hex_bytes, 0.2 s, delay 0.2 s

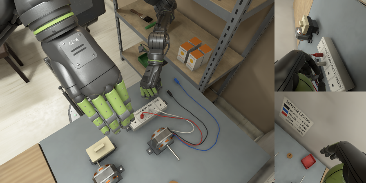R -61 296 177, 0 100 0, 69 0 -73, 96, tips 15 -12 123, 21 106 124, 4 106 125, -13 107 122, -28 104 102. L 66 672 408, 40 84 -36, 70 -3 71, 7, tips 18 -31 106, 18 -63 108, 6 -43 74, -10 -40 66, -21 -39 60. Base. Camera 754, -1 84 54, 100 2 0

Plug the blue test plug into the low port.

8008008008008008000008008008008008008008008008008008008008008008008218DA8218389AE8B7EAE800800800800800800800800800800800800800800800800800800
